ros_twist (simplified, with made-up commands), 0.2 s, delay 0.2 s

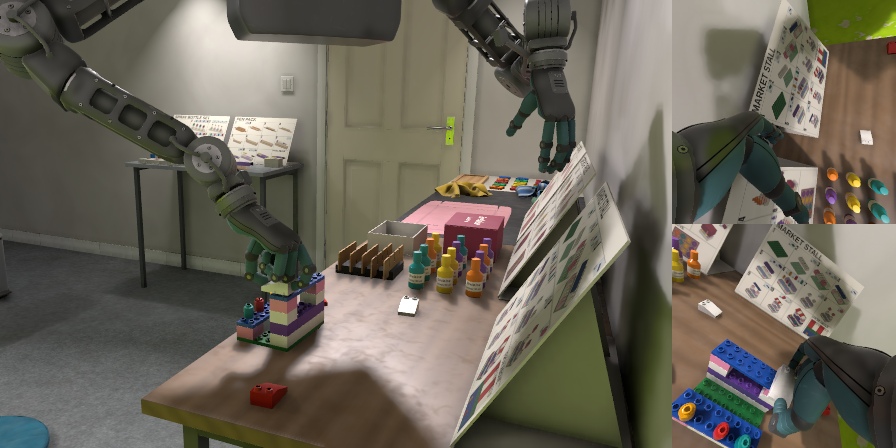R 322 -163 95, -1 3 -100, 71 70 1, 26, tips 16 19 108, 17 76 108, 6 45 63, -10 44 55. L 302 305 308, -46 0 -89, -89 0 46, 96, tips 15 12 123, 21 -106 124, 4 -106 125, -13 -107 122. Base. Camera 1121 -364 390, -91 34 -22, 34 94 2

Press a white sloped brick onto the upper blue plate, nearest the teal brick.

right_twist: {linear: {x: -0.002, y: -0.001, z: -0.014}, angular: {x: -0.04, y: 0.07, z: 0.00}}
right_gripper: {position: 0.011}
right_thumb: {thumb_x: 0.004, thumb_y: 0.030, thumb_z: -0.018}
right_index: {index_x: 0.008, index_y: -0.035, index_z: -0.019}
right_middle: {middle_x: 0.000, middle_y: 0.000, middle_z: 0.000}
right_ring: {ring_x: 0.000, ring_y: 0.000, ring_z: 0.000}
left_twist: {linear: {x: 0.000, y: 0.000, z: 0.000}, angular: {x: 0.00, y: 0.00, z: 0.00}}
left_gripper: {position: 0.096}
left_thumb: {thumb_x: 0.000, thumb_y: 0.000, thumb_z: 0.000}
left_index: {index_x: 0.000, index_y: 0.000, index_z: 0.000}
left_middle: {middle_x: 0.000, middle_y: 0.000, middle_z: 0.000}
left_ring: {ring_x: 0.000, ring_y: 0.000, ring_z: 0.000}
cmd_vel: {linear: {x: 0.000, y: 0.000}, angular: {z: 0.00}}
